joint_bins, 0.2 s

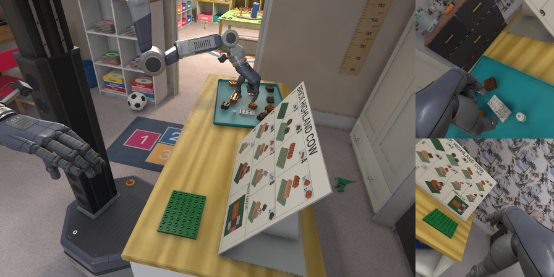R joints 107 87 -147 125 -76 -22 130, 345 -277 967, 43 8 -90, 85 30 44, 96, tips 15 -12 123, 21 106 124, 4 106 125, -13 107 122, -28 104 102. L joints 29 13 13 88 23 -73 -45, 457 411 860, 1 1 -100, -100 2 -1, 28, tips 15 -17 124, 16 -76 125, 6 -43 75, -10 -40 66, -21 -39 60. Torso joints 668. Base. Camera 717 -455 1311, -35 71 -61, 88 48 6

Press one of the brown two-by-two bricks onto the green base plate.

128 128 128 128 128 128 128 255 128 128 128 128 128 128 128 128 128 128 128 128 128 128 128 133 102 134 155 133 129 131 73 128 128 128 128 128 128 128 128 128 128 128 128 128 128 128 128 128 128 128
